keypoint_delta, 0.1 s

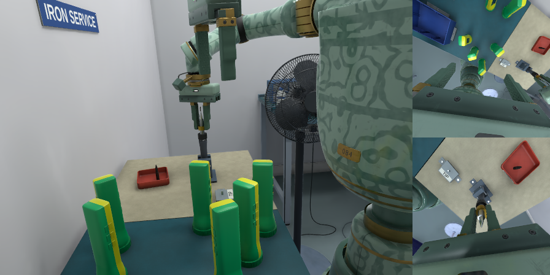R -30 228 820, -1 100 0, -92 0 39, 22. L 11 41 484, 0 100 0, -29 0 96, 110. Base. Camera 400, -2 31 95, 100 7 0

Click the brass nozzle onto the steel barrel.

R501504501479501508520501491 L500500500 B500500500
